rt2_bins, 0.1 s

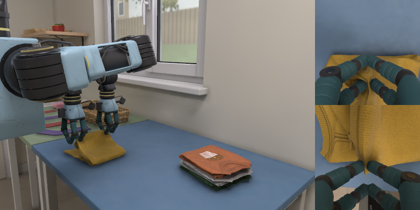R 280 77 77, 0 0 -100, 6 -100 0, 0, tips 19 -10 130, 19 7 129, -19 6 128, -19 -4 128. L 432 87 76, -1 0 -100, 6 -100 0, 0, tips 18 5 131, 19 -5 132, -19 -7 130, -19 10 129. Base. Camera -124 -758 392, 69 69 -21, 71 -70 1

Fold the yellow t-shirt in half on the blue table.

0 128 131 125 128 128 129 255 128 128 128 128 128 128 128 128 128 128 128 128 128 131 125 128 128 128 255 128 128 128 128 128 128 128 128 128 128 128 128 128 128 128
